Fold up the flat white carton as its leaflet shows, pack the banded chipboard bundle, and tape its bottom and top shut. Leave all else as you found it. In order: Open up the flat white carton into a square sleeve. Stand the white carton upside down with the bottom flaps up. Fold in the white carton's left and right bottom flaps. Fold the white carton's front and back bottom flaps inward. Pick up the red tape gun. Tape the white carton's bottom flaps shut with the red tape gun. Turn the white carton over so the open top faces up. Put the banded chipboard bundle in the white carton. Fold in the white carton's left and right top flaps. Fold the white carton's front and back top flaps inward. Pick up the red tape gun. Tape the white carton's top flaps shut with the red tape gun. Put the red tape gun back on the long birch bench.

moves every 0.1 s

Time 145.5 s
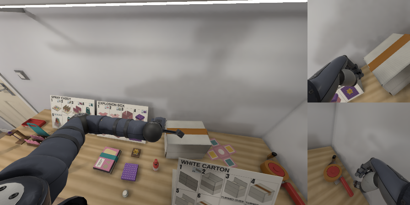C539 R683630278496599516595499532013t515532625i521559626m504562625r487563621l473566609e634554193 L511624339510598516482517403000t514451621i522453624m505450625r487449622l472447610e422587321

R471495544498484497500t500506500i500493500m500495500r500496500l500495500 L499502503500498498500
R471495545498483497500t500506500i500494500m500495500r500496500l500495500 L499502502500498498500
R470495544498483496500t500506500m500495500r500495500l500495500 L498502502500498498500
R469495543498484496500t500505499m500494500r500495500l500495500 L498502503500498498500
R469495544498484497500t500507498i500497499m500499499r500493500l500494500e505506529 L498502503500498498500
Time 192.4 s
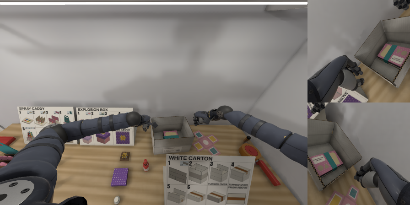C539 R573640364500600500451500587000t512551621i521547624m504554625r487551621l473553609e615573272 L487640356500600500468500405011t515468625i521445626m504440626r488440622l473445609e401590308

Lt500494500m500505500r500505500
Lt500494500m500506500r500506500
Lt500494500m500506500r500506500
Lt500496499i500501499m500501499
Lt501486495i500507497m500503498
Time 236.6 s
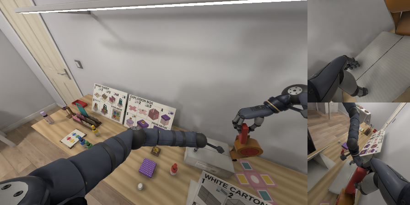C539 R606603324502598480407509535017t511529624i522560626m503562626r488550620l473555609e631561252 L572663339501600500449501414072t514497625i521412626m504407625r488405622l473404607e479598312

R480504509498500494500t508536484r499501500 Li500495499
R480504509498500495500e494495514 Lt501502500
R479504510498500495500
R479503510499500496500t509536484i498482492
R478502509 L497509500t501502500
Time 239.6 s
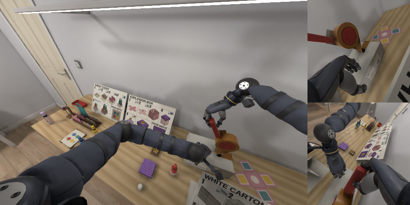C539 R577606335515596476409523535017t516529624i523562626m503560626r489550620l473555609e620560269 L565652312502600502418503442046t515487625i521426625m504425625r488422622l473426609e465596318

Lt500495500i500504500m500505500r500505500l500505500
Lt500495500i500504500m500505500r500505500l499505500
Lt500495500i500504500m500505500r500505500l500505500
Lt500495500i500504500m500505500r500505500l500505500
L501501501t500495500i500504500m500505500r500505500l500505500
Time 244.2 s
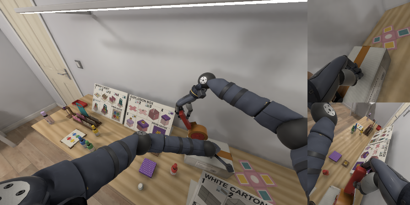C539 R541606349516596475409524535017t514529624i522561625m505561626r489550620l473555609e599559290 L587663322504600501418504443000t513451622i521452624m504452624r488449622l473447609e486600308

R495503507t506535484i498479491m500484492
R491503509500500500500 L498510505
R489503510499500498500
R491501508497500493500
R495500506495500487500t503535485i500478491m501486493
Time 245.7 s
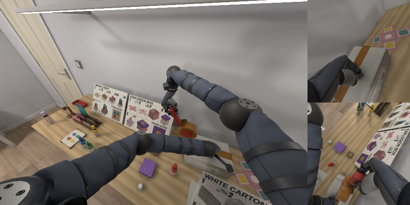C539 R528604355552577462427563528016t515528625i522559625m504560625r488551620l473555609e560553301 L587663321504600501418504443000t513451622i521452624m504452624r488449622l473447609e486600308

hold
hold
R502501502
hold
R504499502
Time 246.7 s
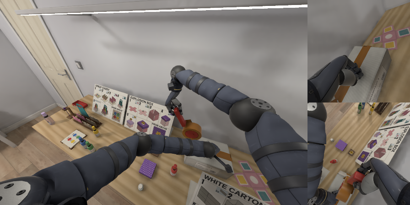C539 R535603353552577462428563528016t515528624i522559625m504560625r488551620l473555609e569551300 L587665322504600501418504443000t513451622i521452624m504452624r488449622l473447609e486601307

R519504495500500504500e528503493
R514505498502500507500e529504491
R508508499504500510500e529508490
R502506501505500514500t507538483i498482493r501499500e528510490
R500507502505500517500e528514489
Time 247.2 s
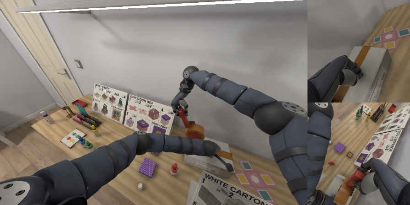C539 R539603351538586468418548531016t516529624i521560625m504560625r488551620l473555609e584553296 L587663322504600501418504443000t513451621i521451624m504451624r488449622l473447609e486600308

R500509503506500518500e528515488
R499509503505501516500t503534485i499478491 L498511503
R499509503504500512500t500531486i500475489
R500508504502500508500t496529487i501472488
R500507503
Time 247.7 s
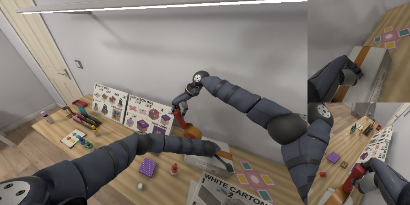C539 R536605352516596475409524535014t525533623i524565627m504559625r489550620l473555609e594558293 L587663322504600502418504443000t513451621i521451624m504451624r488449622l473447609e486600308

R500506503t492530487i496473488
Rt490528488i504472488m501491496
Rt488528488i505472488m501492496
Rt487528488
Rt486529487
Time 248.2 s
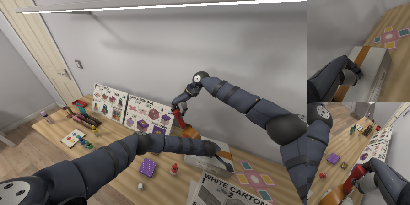C539 R536605352515596475409524535012t526534623i518564626m504557624r489550620l473555609e594559293 L587663322504600502418504443000t513451621i521451624m504451624r488449622l473447609e486600308

R502505503500499499500
R502504503499499496500t485529487
R501504504497500492500
R500503504495500488500
R499503504494499486500t489529487m501487494r499501500
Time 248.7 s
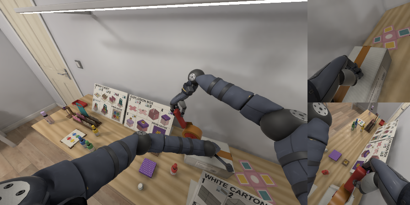C539 R535605353527592471413536534015t516532623i518564626m503561626r489550620l473555609e587556296 L587663322504600502418504443000t513451621i521451624m504451624r488449622l473447609e486600308

R498503504494500486500
R497502504494500486500t498531487i501476490m502484493
R496500505495500486500t505533486i501480491m502483492
R492500506496500489500t511534487i501484493r500499500
R488500506497500492500t515534487i500487494m499482492
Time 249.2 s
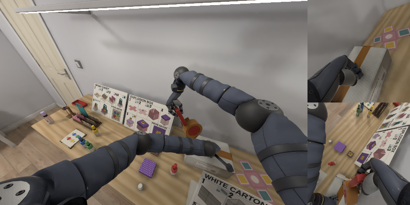C539 R534605353547580463424558529013t500530622i520554623m505563626r488551620l473555609e570552300 L587663322504600501418504443000t513451621i521451624m504451624r488449622l473447609e486600308

R488499506498499495500t517534487i499489495m499482492
R492499506499499496500t517535486r500501501
R496500504
Rt515537485i500486494m501484493r500502501
hold
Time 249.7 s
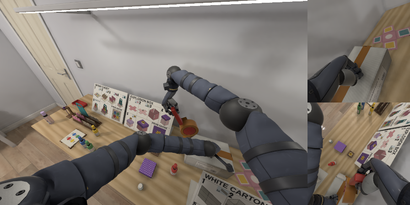C539 R529604355552576461428563527016t507528624i520556624m503562625r488551621l473555609e560552301 L587663322504600501418504443000t513451621i521451624m504451624r488449622l473447609e486600307

hold
R501500502t513538484
R501501502
R503504501499501498500
R505507500498501497500t513538483m501486494
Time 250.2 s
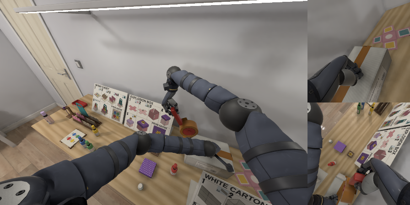C539 R529605355552576461428563527016t509528624i521557624m503561625r488552621l473555609e560553301 L587663322504600501418504443000t513451621i521451624m504451624r488449622l473447609e486600307

R507510499497501496500
R508512499497501495500
R509509498496501493500
R510506498496500491500
R510503499497500490500
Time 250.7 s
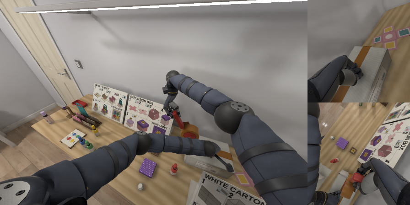C539 R533609353558569456434571525018t514529624i522561625m504563626r488552621l473555609e557555301 L587663322504600501418504443000t513451621i521451624m504451624r488449622l473447609e486600307

R508502499497500492500t508536484i498479491m501483492
R506501499498500494500t507534486m501481492
hold
hold
R506503500
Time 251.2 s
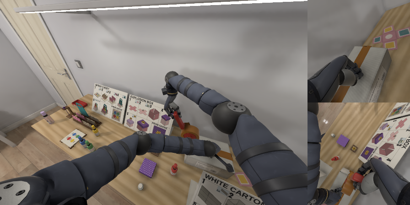C539 R534610353560567456436573524019t515530624i519563625m503565626r488552621l473555609e556556301 L587663322504600501418504443000t513451621i521451624m504451624r488449622l473447609e486600307

R506506500
R506510499
R505512499498500496500
R505512500499500499500e505501500
R506510501501501503500t504537483i501479492m502484494
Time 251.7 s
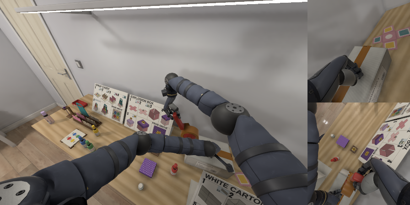C539 R533612354559568457435572524018t516529624i518561625m503563626r488552621l473555609e557556302 L587663322504600502418504443000t513450621i521450624m504451624r488449622l473447609e487600308

R507506502503501508500 L499512504
R506501503504501512500 L499513504
R508495502505501515500
R511489502506500516500t505535484i502478491 L498512503
R515481501506500516500
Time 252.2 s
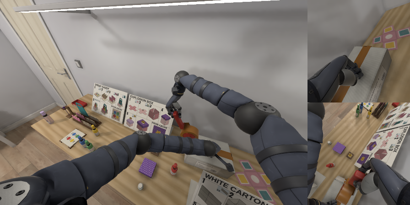C539 R534609354542583463421553530017t515532623i519563626m505563626r488552621l473555609e574555299 L587663322504600502418504443000t513450621i521452624m504451624r488449622l473447609e485600308

R519475499506500517500 L498511502
R525472498506501516500
R527471497505501515500
R522476498504500512500
R517483500503500509500
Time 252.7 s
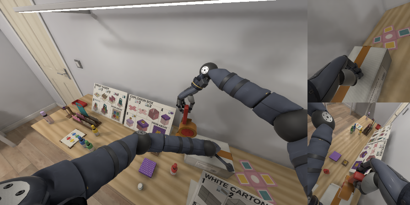C539 R544596352516595473410525535017t515531624i524561625m505564626r488552621l473555609e596554291 L586663322504600502418504443000t513450621i521452624m504451624r488449622l473447609e485600308

R509492501501500505500t506535484i496478491m499484493
R503498502
hold
Rt507535484i496477490
R502500501500500500500
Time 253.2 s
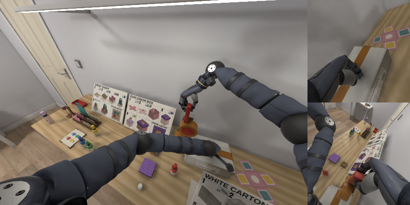C539 R546594352511596474409520535017t516531624i523562626m504563626r488552621l473555609e598554290 L587663322504600501418504443000t513450621i521452624m504451624r488449622l473447609e485600308

hold
R504497502500500501500i505478492m501490496 L498507503
R506492502501501502500t501535484i505477491 L500500504500499502500
R512486501503503503500e513493491 L497490503501498501500
R518481499504504504500t499535484i498475489e518493487 L491477497502498500500
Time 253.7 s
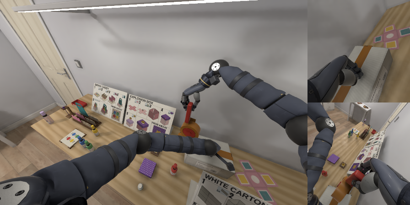C539 R547592352509597476408517536015t521531624i524563626m503560626r488552621l473555609e601553287 L586662322502600501418503442000t513450621i521449625m504451624r488449622l473447609e485599308

R521481496503506504500 L480469489502497499500
R522485494502508504500 L466470482502496498500
R526488492502510503500 L459473483503495497500e461501516
R533492488501511502500m501488495 L457477487503495497500e462499514
R542495484500512501500 L462481493502496498500t505479488i498514493m500505497r500497500l499497501
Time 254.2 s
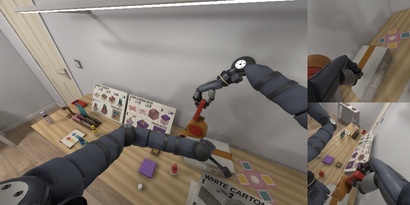C539 R562584349498598481415508552016t519531624i524562626m503561626r488552621l473555609e614554276 L569646315507599507423510436000t513450621i521449625m504451624r488449622l473447609e468599316

R548497480500512501500e530501465 L469486499501497498500t503502499i500495500m500488501r499484502l496487503
R551498478500513500500e529499462 L473489502501497499500t502532504i501472502m498468503r500474501l498473502
R550498477499513500500e525499462 L472490505501497499500t503538504i502473500m500470502r500473500l501471499
R549498477499513500500e522500462 L472490507501497498500t501538503i501480500m501477500
R549498478499512500500t500535484i496474488e518502464 L473491509502497499500i501488499m502489499r500490499l502490497
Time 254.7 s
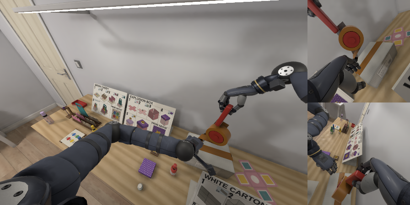C539 R589584337492598483430507571016t519531624i524562626m504561626r488552621l473555609e628554256 L553640317510599510428514432049t515484625i520420626m503420626r487420623l472416610e451598319

R549497478500513499500e516499464 L476489512502497499500t500497499i501505499m501505499r500505499l501507499
R549500476499515499500i498475489e514500463 L477491515501496499500t500500499i500499500m500500499r500499499l500500499
R547500475499516500500t501534484i503476490e512500461 L478490520500496500500t500508500i500491500m500492500r500490499l500491498
R546501475499517500500t500534484i505477491 L479490524500495500500t500521500i500479500m500480500r500483500l500481495
R545501475500518500500 L480489527500494500500t500522499i500478498m500478500r500480500l500482493
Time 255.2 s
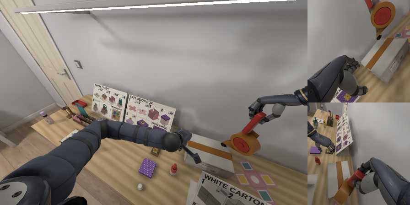C539 R615584325488598485453508588016t518531624i523562626m504561626r488552621l473555609e635555236 L540634327511599513433517427073t515497625i521409626m504409626r487409622l472407607e439594321

R544502475500519500500i497475489m501487494 L480491528500494500500t500515499m500485500
R545501474500519499500 L481490529500495500500t500507499r500491500l500495498
R546501474499518499500 L481490530500495500500r500495500
R540501477499516500500i504477491 L483491526500495500500i500499500e486487503
R530501483500513500500 L487493520500496500500l499499500e491490502
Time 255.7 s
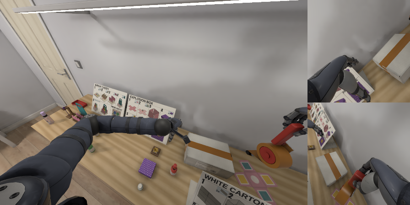C539 R637586313484598490483508598015t516531624i515562625m503561626r488552621l473555609e637555218 L531630341510599514440517421096t515512623i521395624m504394626r487394622l473397603e430589322

R518500489500508499500 L492496513500497500500l499498499
L496499505
L498500501
Ri501476490
hold
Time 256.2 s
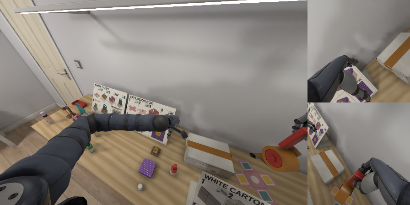C539 R644587309483598491493507599016t516531624i518562626m504561626r488552621l473555609e637555214 L528628346509599514443516419096t515512623i521394624m504394626r487393622l472395602e428588322

hold
hold
L499499499
R499498500
L499500499
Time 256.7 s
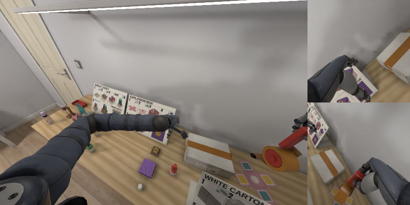C539 R644587309483598491493507599016t516531624i516562626m504561626r488552621l473555609e637555214 L528628345509599514443516419096t515512623i521394624m504394626r487393622l472395602e428588322

hold
hold
R499498500
R498498502t501534485 L497500500 B500500499
B500500496
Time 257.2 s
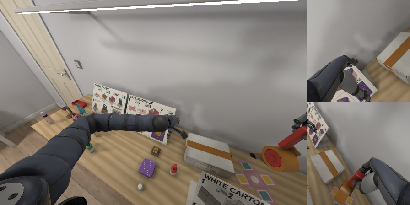C539 R644587309483598491493507599016t516531624i516562626m504561626r488552621l473555609e637555215 L528628345509599514443517419096t515512623i521394624m504394626r487393622l472395602e428588322

R498498502500499500500 L497499501 B500500493
R497498503 L496499500500499500500 B500500490
R496499505500499500500 L494499500 B500500488
R494499508500498500500 L492500501500498500500 B500500485
R492498511 L490500502500497500500 B500500483
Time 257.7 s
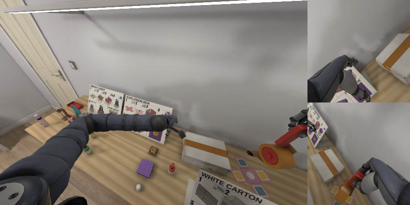C539 R642587312484598491490507599016t516531624i516562626m504561626r488552621l473555609e637556218 L525628346509599514445516418096t515512623i521394624m504394626r487393622l472395602e426588322

R490498513499498500500 L488500503500497500500 B500500482
R488498515500497500500 L485500503500497500500 B500500481
R487498517500496500500 L483500503500497500500 B500500479
R486498518500496500500 L483499503500496500500 B500500478
R486498519500496500500e498498519 L482499502500496500500 B500500477
